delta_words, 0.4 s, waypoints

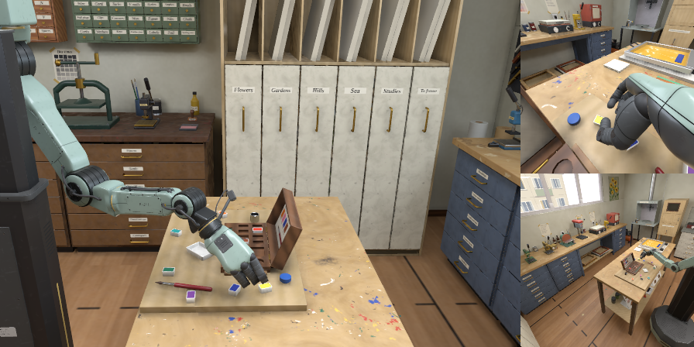R 6 642 958, 50 83 24, 43 0 -90, 13, tips 22 34 129, 23 79 131, 8 52 90, -14 48 80. Base. Camera 713, 0 35 94, 100 -1 0

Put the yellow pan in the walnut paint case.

R left 1 down 19 near 5 cw 4 tipright 1 close 1t500500500i500500500m500500500r500500500
